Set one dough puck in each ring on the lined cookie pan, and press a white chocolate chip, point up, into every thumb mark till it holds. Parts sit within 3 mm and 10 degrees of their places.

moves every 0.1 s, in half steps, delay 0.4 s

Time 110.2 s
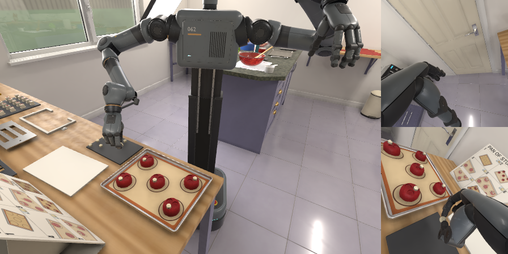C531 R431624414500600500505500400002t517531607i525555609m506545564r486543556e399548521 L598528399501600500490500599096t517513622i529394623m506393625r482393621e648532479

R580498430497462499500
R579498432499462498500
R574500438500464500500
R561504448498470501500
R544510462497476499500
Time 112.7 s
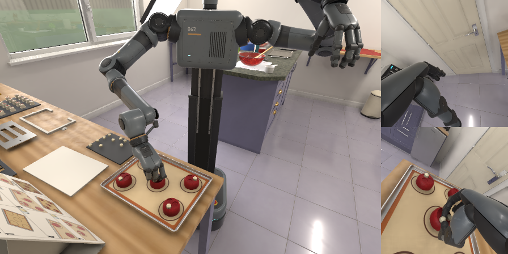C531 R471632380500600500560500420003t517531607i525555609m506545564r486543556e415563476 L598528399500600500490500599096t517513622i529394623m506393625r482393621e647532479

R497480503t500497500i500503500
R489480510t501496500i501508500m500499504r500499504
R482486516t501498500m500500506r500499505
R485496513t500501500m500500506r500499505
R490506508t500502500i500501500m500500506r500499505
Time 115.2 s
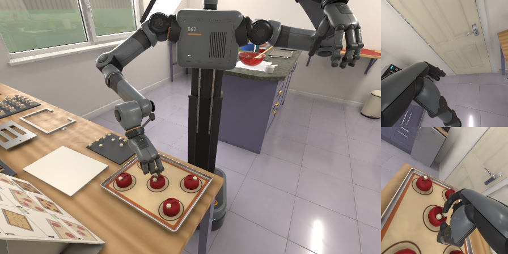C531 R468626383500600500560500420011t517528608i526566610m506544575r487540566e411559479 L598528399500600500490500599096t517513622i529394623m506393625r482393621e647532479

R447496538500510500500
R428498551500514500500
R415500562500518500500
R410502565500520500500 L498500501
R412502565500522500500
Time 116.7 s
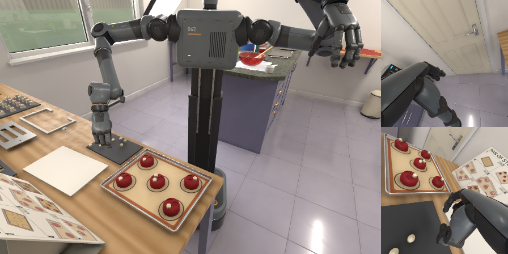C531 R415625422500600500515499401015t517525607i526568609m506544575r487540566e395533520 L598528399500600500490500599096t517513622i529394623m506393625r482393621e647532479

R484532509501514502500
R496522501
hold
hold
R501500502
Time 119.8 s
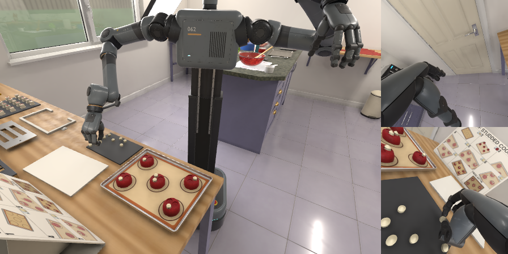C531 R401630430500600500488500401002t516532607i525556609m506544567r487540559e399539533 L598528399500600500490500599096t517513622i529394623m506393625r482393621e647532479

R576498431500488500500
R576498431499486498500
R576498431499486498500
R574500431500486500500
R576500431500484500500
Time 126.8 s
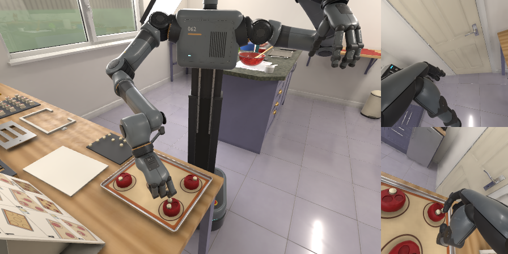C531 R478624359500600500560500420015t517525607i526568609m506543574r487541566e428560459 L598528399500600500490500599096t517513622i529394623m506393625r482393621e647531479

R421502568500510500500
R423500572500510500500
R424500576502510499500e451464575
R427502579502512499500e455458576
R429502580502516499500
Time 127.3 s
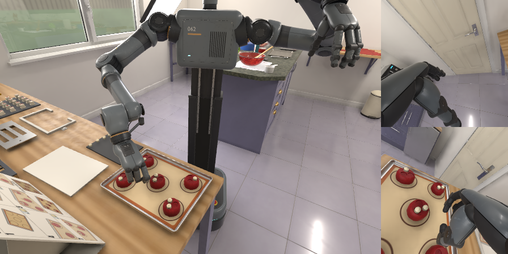C531 R456624374500600500555500417015t517525607i526568609m506543574r487541566e412558476 L598528399500600500490500599096t517513622i529394623m506393625r482393621e647532479

R433502583502518499500
R438500586500520500500
R441500589500522500500
R446500591502526499500
R448502593502528499500
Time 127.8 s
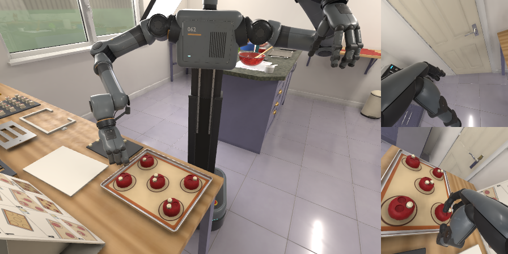C531 R436624395500600500545500411015t517525607i526568609m506543574r487541566e400549497 L598528399500600500490500599096t517513622i529394623m506393625r482393621e647532479

R451504594500532500500
R455506595500536500500
R462514590502538499500
R466524583500538500500
R473534559501534502500
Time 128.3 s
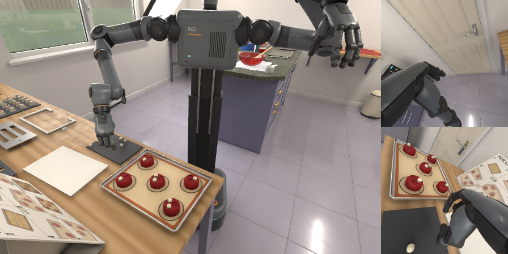C531 R420624419500600500524500403015t517525607i526568609m506543574r487541566e395534519 L598528399500600500490500599096t517513622i529394623m506393625r482393621e647532479

R483540537501524502500
R492534515501514502500
R497522505
R500510500
hold
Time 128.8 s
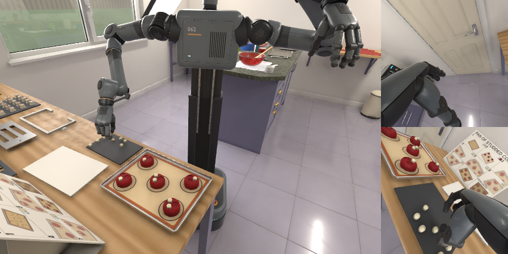C531 R411629441500600500492500400015t517525607i526568609m506543574r487541566e403538544 L598528400500600500490500599096t517513622i529394623m506393625r482393621e647532479

hold
hold
R499510498t501502500i500497500
R498518494t500505500i499495500
R499520496i499495500
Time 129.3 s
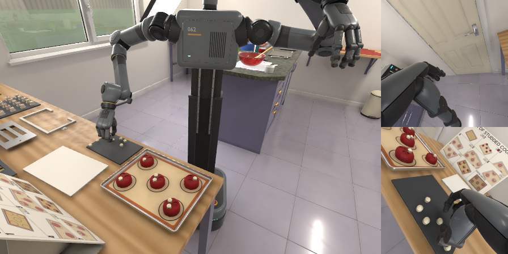C531 R410634443500600500486500401015t517525607i526568609m506543574r487541566e407545547 L598528399500600500490500599096t517513622i529394623m506393625r482393621e647532479

R499514498t500503500i500495500
R500508500i499495500
Rt500501500i499495500
Rt500502500i499495500
Rt500503500i499495500
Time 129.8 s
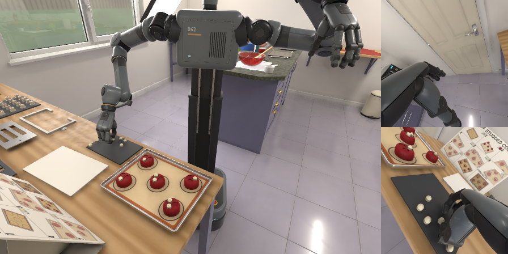C531 R410637443500600500486500401009t517528607i525564609m506543574r487541566e407547546 L598528399500600500490500599096t517513622i529394623m506393625r482393621e647532479

Rt500499500i500499499
Rt501501499i500498498
Rt501504498i500496497m500500497r500500497
Rt501506497i500495497
Rm500500497r500500497
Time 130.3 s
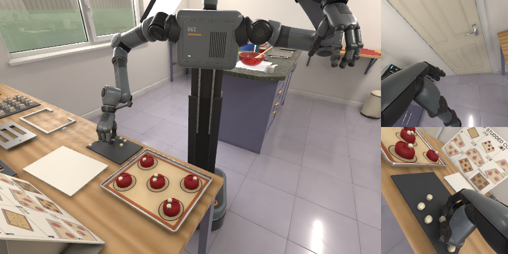C531 R410638443499600500486500401003t517531608i525557610m506543574r487541566e407548546 L598528399500600500490500599096t517513622i529394623m506393625r482393621e647532479

R500498500t501506498i500494498m500500497r500500497
R500490500m500500497r500500497
R500478500t501506498m500500497r500500497
R503462495500502500500t501507498m500500497r500500497
R510448484500504500500
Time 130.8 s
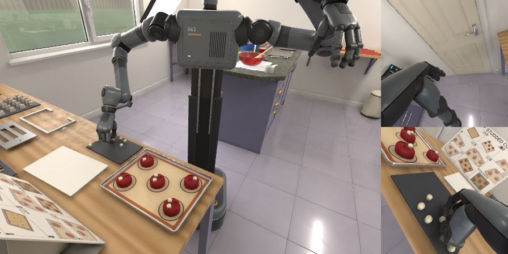C531 R410638443499600500486500401002t517531607i525556608m506543571r487541563e407548546 L598528399500600500490500599096t517513622i529394623m506393625r482393621e647532479

R524448458502504499500t502507498i500494497m500500497r500501498
R537458433502506499500
R544472416500506500500t502505498i500495497m500501498r500501499
R548484410500506500500t501503498i500497498r500501500
R548494410500506500500m500501501
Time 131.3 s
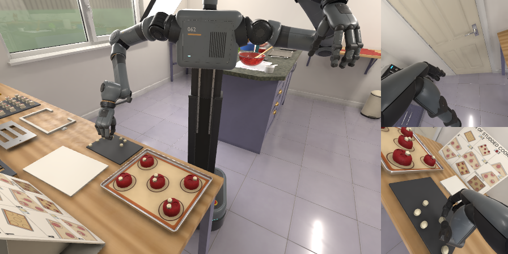C531 R411630441500600500485500401001t516532607i525555609m506544567r487541559e406544546 L598528399500600500490500599096t517513622i529394623m506393625r482393621e647532479

R551498412499506498500t501504498i500496498m500500502r500500501
R551498412499506498500t501505498m500500501
R550498410498506501500t501506498i500495498
R548500410498506501500i499495497m500500499r500501499
R548500410500506500500t501507497i499494496m500500498
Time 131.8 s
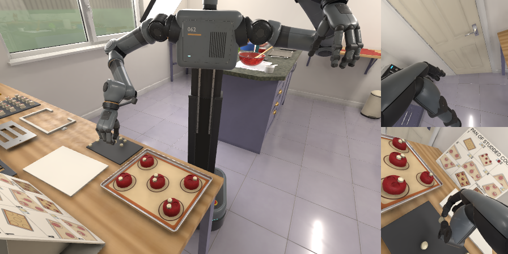C531 R422624420500600500479500402002t517532608i525555609m506545564r487542558e404555529 L598528399501600500490500599096t517513622i529394623m506393625r482393621e647532479

R547498413500506500500
R545500418500506500500r500500499
R538506435t502507497
R527512453498504501500
R513516477
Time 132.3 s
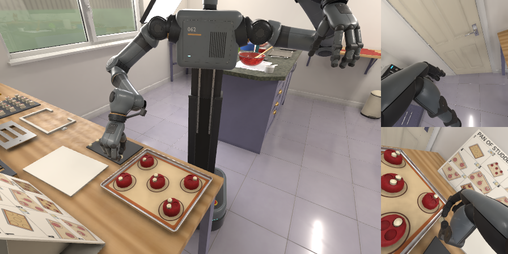C531 R436624396500600501473501404001t517532608i525555609m506545565r486543558e411570505 L598528399501600500490500599096t517513622i529394623m506393625r482393621e647532479

R504514492
hold
hold
R500500500
hold
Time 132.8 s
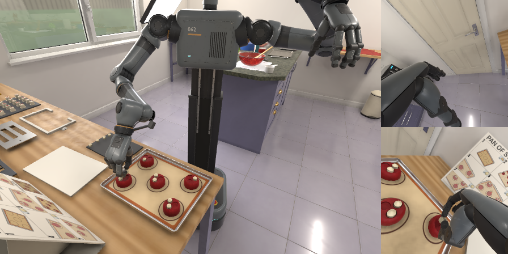C531 R444626380500600501469500405001t517532608i525555609m506545564r486543557e420575489 L598528399500600500490500599096t517513622i529394623m506393625r482393621e648532479

R500502500
R497506499e497494499
R497512499
R497514499
R498516501
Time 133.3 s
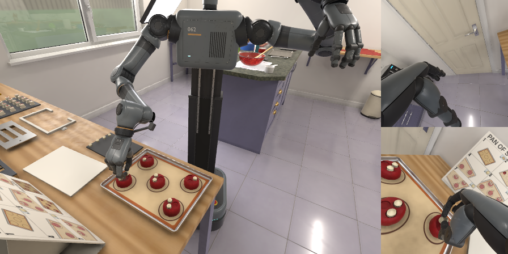C531 R444627380500600500469500405001t517532608i525555609m506545564r486543557e421576489 L598528399500600500490500599096t517513622i529394623m506393625r482393621e647532479

R500512500
R500508500
R500504500
hold
hold
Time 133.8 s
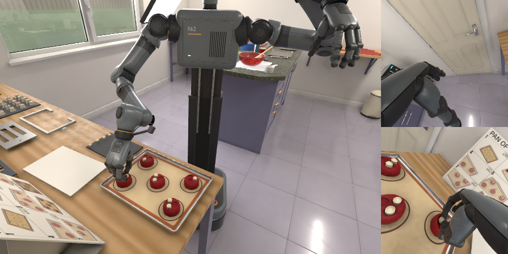C531 R444630380500600500469500405001t517532608i525555609m506545564r486543557e421575488 L598528399500600500490500599096t517513622i529394623m506393625r482393621e647531479

R500500500t501505498i499495498
Rt501502499i500498499
R500498500t500499500i500501500
R500496500
R501492502t500498500i500503500
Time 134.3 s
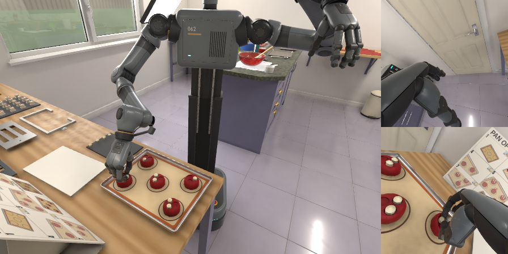C531 R444631380500600500469500405002t517532608i525555609m506545564r486543557e421576488 L598528399500600500490500599096t517513622i529394623m506393625r482393621e647531479

R499488504t500495500i501508500m500499504r500499503
R501488515i501508500m500499507r500498506
R502490525t501498500m500499507r500498507
R501496523m500500506r500499505
R498504513t500501500m500501504r500500504
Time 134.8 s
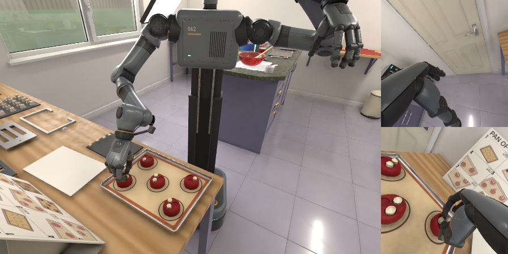C531 R444630380500600500469500405004t517530608i525557609m506544564r486543557e421576488 L598528399500600500490500599096t517513622i529394623m506393625r482393621e647531479

R497514505
R497522499m500500502r500500502
R497532499
R496540499
R496538501i500504504
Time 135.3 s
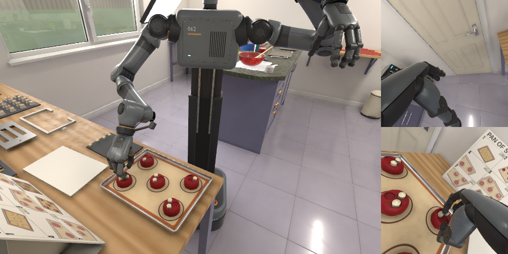C531 R444629384500600500469500405010t517528608i526564609m506544573r487541565e419576492 L598528399500600500490500599096t517513622i529394623m506393625r482393621e647531479

R497534505i500506506
R499522509
R501510510i500508508
R501500508i500509509
R502492506i500510509
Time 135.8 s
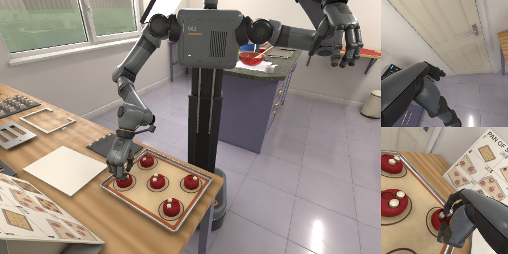C531 R444631383500600498469498405007t517528608i525560603m506543575r487540567e421576492 L598528400500600500490500599096t517513622i529394623m506393625r482393621e647531479

R501482504
R501476502e488488496
R499482498i500501500
Ri499495496
Ri499494496
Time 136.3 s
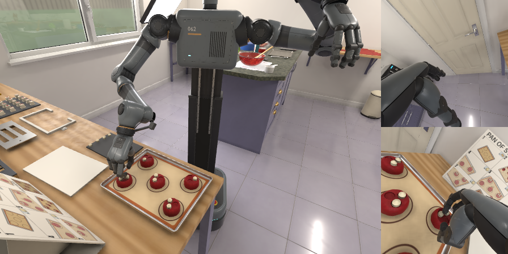C531 R444629384500600499469499405010t517528608i526566611m506543575r487540567e420576493 L598528400500600500490500599096t517513622i529394623m506393625r482393621e647532479

hold
R499500503t500497500i500502499
R495496510i500503499
R490492522500502500500
R486492540500512500500
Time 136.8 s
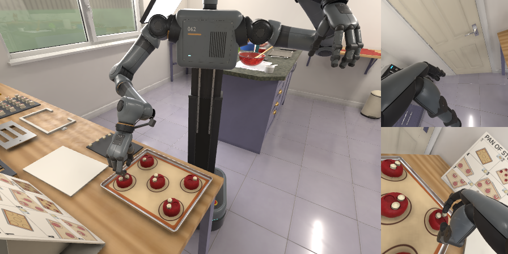C531 R444626384500600500469500405010t517528608i526566610m506543575r487540567e418575492 L598528399500600500490500599096t517513622i529394623m506393625r482393621e647531479

R479498557500522500500
R469500573500530500500
R464500588502534499500
R461500593502534499500
R462502595500534500500e493490580
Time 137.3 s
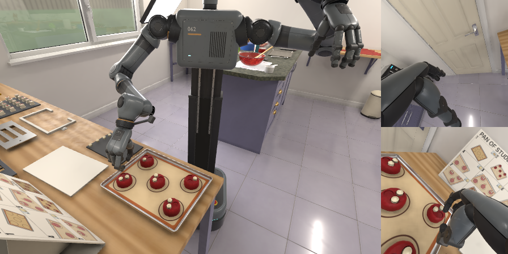C531 R442624391500600500464500407014t517525608i526568609m506543575r487540567e417574497 L598528399500600500490500599096t517513622i529394623m506393625r482393621e647531479

R461502593500534500500
R462506590502534499500
R465516585503536501500
R470526575503534501500
R478534554500528500500
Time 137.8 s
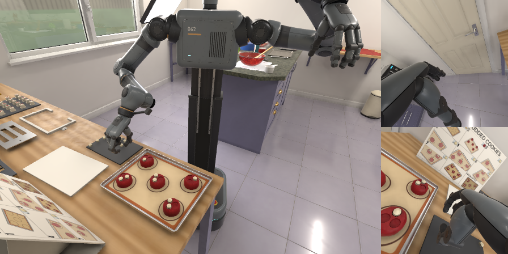C531 R432625414500600499437500422014t517525608i526568609m506543575r487540567e415574517 L598528399500600500490500599096t517513622i529394623m506393625r482393621e647532479

R488538533500522500500e516508518
R494532515503512501500e509506503
R497520503503504501500e504504499
R500510500
hold
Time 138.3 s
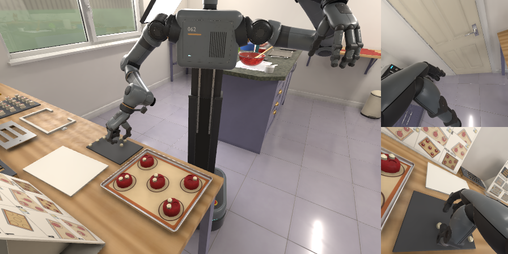C531 R424630433501600499417500444014t517525608i526568609m506543575r487540567e419573534 L598528399500600500490500599096t517513622i529394623m506393625r482393621e647532479

hold
hold
R496510499t501503500i500497500
R492518501t500505500i499495500
R494518502
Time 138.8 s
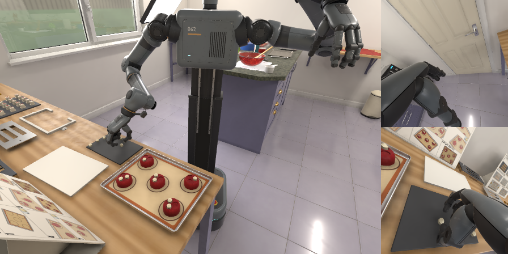C531 R424634435500600500415500447014t517525608i526568609m506543575r487540567e420574535 L598528399500600500490500599096t517513622i529394623m506393625r482393621e648532479

R498516501i500495500
Ri499495500
R500502500t500501500i499495500
Rt500502500i499495500
Rt500503500i499495500
